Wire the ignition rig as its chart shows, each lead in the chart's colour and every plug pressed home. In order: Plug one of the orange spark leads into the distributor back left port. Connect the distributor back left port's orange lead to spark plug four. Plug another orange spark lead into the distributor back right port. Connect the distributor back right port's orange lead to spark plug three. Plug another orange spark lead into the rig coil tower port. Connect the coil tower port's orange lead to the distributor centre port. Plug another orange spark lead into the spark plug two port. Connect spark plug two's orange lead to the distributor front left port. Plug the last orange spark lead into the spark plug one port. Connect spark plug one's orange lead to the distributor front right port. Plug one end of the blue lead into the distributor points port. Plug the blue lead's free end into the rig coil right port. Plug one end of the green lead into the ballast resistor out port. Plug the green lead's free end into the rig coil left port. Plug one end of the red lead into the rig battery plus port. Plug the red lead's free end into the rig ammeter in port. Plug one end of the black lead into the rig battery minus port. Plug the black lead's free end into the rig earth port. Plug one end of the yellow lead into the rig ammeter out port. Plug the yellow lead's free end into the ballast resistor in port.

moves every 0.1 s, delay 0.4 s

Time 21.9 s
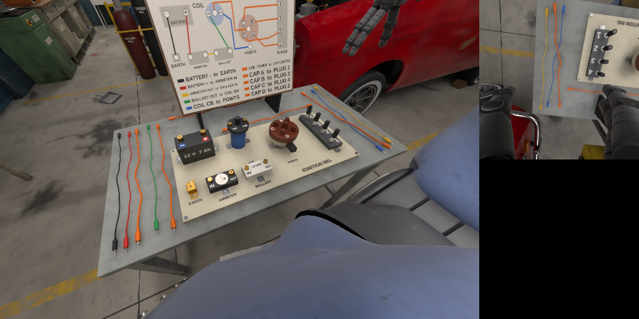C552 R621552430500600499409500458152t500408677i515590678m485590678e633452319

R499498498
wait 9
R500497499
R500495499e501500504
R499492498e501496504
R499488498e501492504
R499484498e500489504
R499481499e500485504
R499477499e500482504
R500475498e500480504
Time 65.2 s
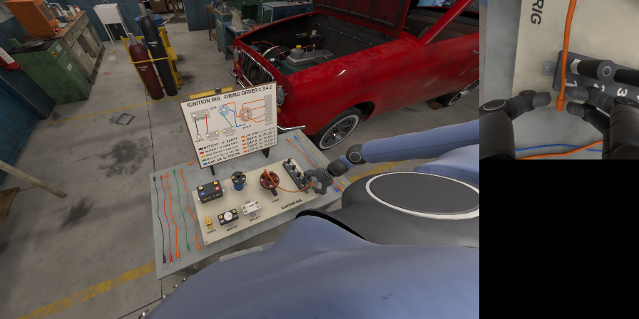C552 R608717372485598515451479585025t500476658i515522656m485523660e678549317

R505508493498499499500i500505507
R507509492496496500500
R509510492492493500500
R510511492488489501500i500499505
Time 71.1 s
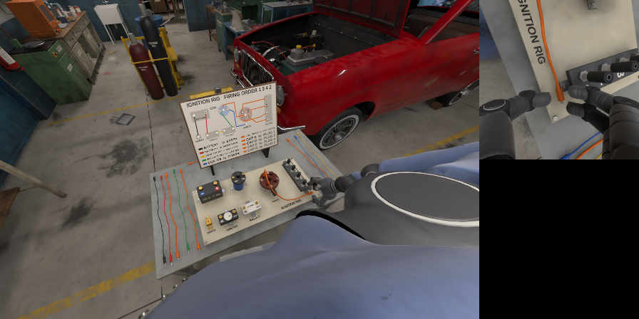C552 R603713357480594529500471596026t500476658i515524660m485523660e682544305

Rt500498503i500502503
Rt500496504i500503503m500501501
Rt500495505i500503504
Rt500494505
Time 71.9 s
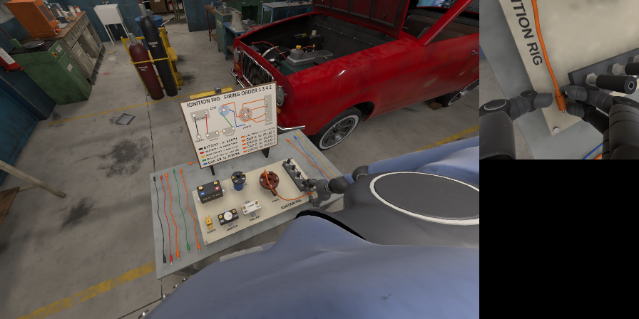C552 R602719359481594528500471596021t500479656i515521658m485522659e680549313

R497501502t500492506i500507506
R498501501t500492505i500508505
R498502499t500492504i500509505
R499503497500500499500m500502501
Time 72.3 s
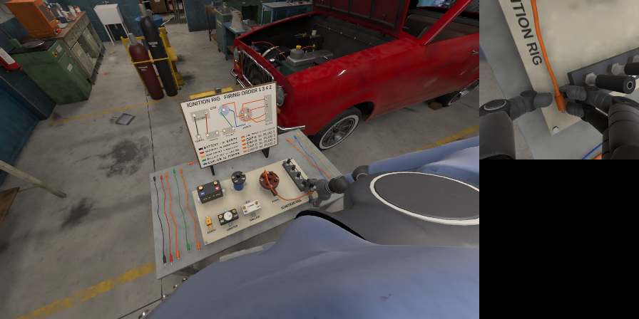C552 R602719359481594528500471596021t500478657i515520659m485522660e680549313

R500504495500499498500i500510505
R500505494500497497500i500509504m500500499
R501505493499496496500m500499499
R501506493498496495500
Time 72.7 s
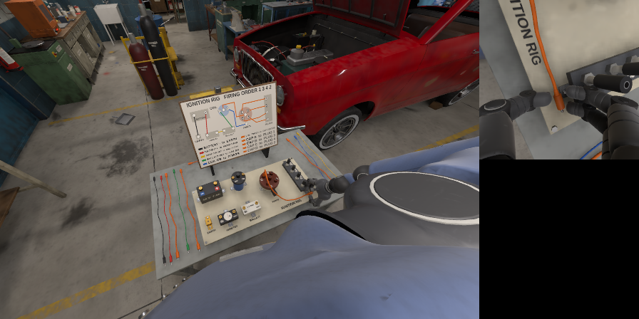C552 R602718358482594528500471596023t500476659i515520660m485523661e680548311

R501507494498496494500t500492504i500504502
R501507494499496494500i500502501
R501507495499496495500
R501507497i500499500
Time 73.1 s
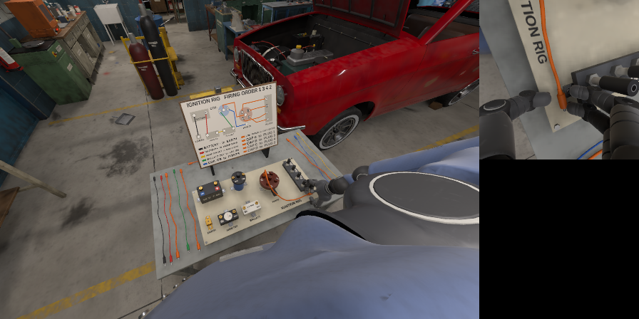C552 R603718356484595527495472596027t500476659i515527662m485524660e680548312

Rt500491506
Ri500498499
Ri500497499
Ri500497499
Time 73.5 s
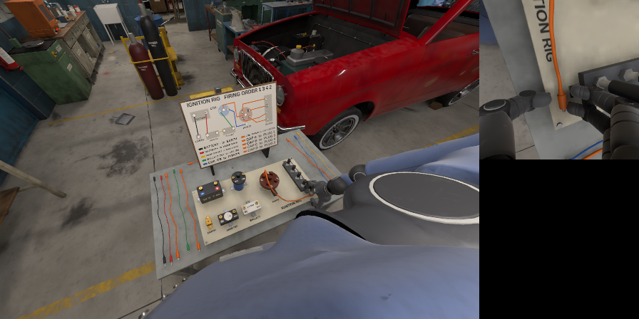C552 R603719354490596525488474596028t500476657i515528663m485524660e679549314

Rt500492507i500497499
Rt500499504i500493499m500495500
R499504501499499500500t500501502i500493499
R499504501497498499500t500502502i500494499m500499500
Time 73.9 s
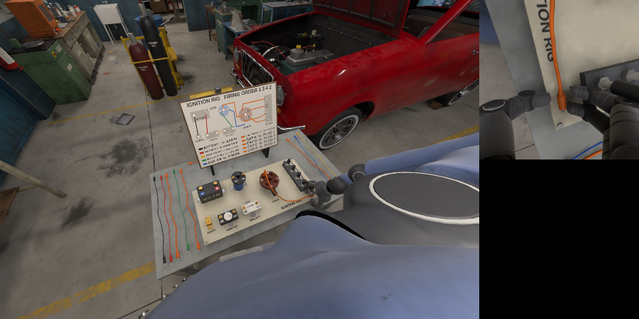C552 R603719354490597524488475596027t500475657i515526662m485524660e679550314

R498504502496498499500t500501502i500494500m500502500
R498504503497499499500t500502502i500495500
R498503503498499500500t500502502i500495500
Rt500502502i500495500
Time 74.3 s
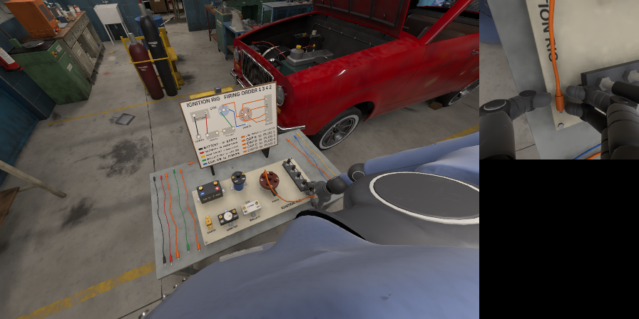C552 R603720354490597522487477596020t500477657i515519661m485520660e679550314

Rt500503502i500495500
Ri500495500
Rt500503502
Rt500503502i500499500
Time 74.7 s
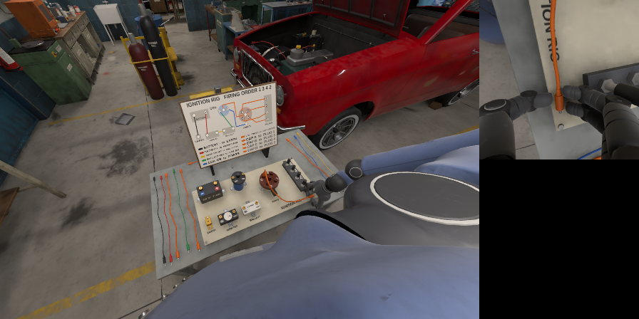C552 R603720354490598517485481597016t500478657i515513660m485522660e678550316

Rt500501501i500498499m500498499
R498503503501500500500t500504499i500496497m500495498
Rt500506498i500493496m500493497
Ri500494497
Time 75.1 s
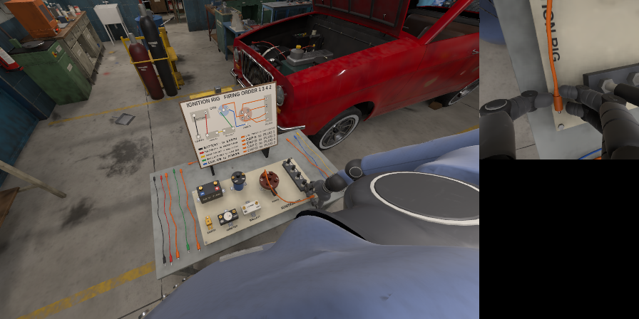C552 R603720354490598517485482597013t500479657i515508661m485522660e678550316

Rt500507499i500494497m500496498
Rm500496499
hold
Ri500493497
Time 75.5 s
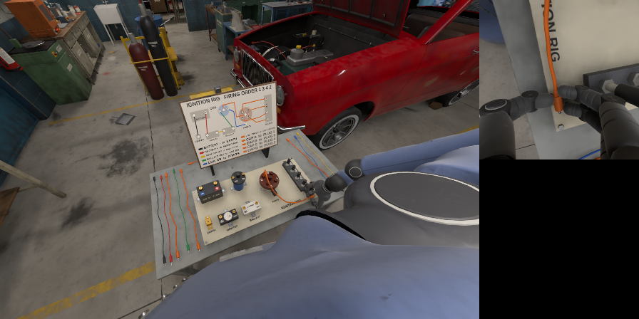C552 R603720354490598517485481597009t500481655i515507659m485517658e678551316

Rt500506500i500494497
Rt500503501i500501499m500499500
Rt500498503i500510500m500503501
Rt500495503i500512500m500505501
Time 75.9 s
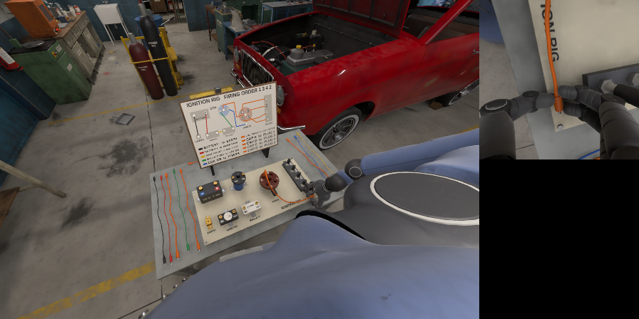C552 R603720354490598517485481597008t500481655i515507659m485517659e678551316

Rt500494504i500513500
Rt500493505i500514502m500504501
Rt500492506i500515503m500505502
Rt500491506i500515504
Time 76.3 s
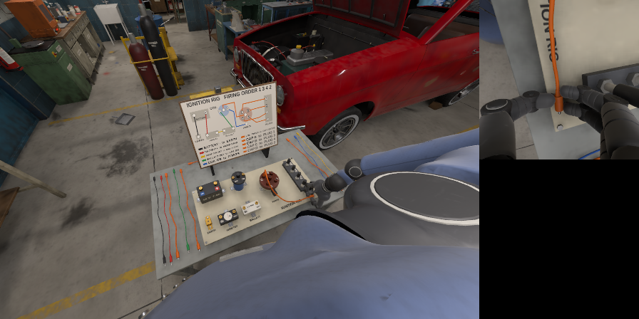C552 R603720354490598517485481597010t500482655i515511659m485518659e678551316

Rt500490506i500514504
R498503503t500491506i500513504
R498503502500498499500i500511504
R497502500500494499500t500492505m500501500
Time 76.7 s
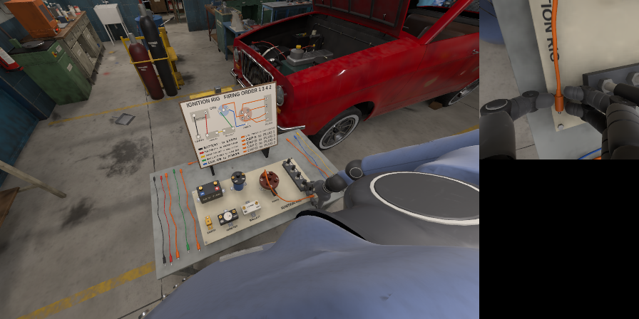C552 R603720354490598518485481597016t500481656i515517657m485522660e678550316

R497501498501489499500t500492506i500506503
R496501496502486499500m500499500
R495502496502487498500t500493506i500502501
Rt500498502i500500501m500498499
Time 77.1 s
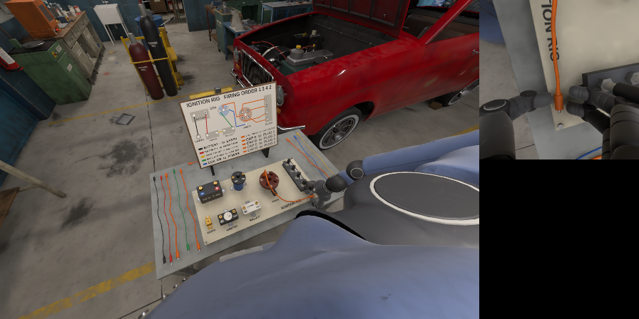C552 R603720354490598519484480597024t500477657i515525660m485523661e679550315

R496500500t500505497i500499500
Rt500506496i500498499
Ri500498499
Ri500497499
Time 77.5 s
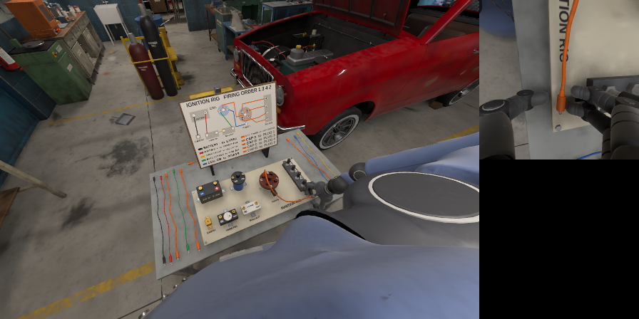C552 R602720352486597520470477592032t500470663i515528662m485523661e679549314

hold
R499499500498500498500i500497499
R498495501496501498500
R498493501494502498500t500501499
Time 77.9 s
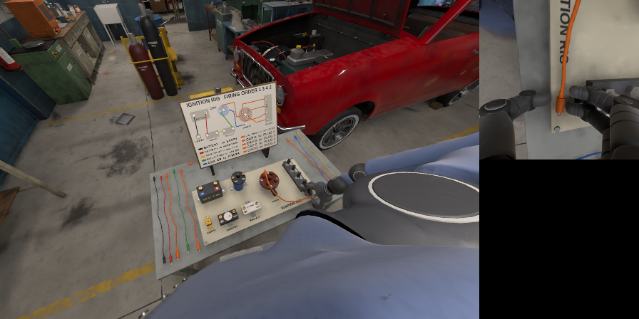C552 R602720352487597520469477592025t500476659i515525661m485522660e679549314

R499494501
hold
hold
Ri500503500
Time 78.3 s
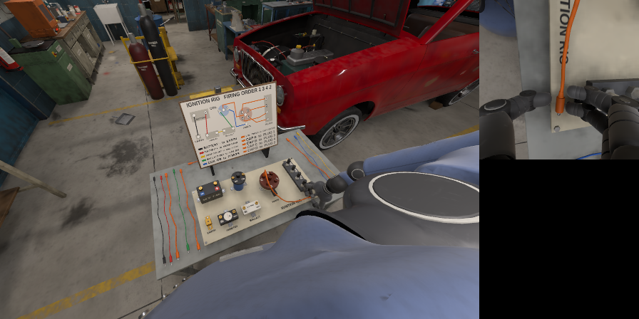C552 R602719352488598517469480593022t500476659i515520660m485522660e679550314

Rt500504500i500496500m500495500
hold
Rt500504500i500496500m500495500
Rt500504500i500496500m500495500
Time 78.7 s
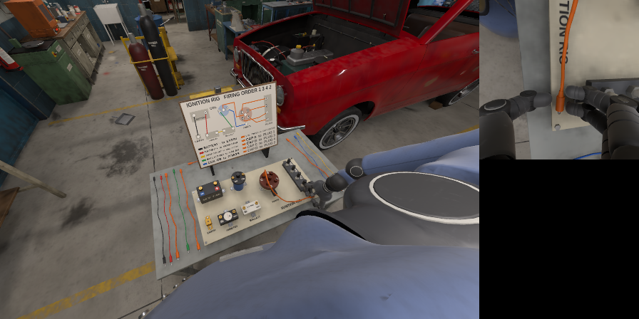C552 R602719352489598515469482593021t500477658i515519660m485522660e678550315

Ri500496500m500495500
Rt500503500i500496500m500495500
Rt500504500i500496500m500499500
Rt500499500i500499500m500501500
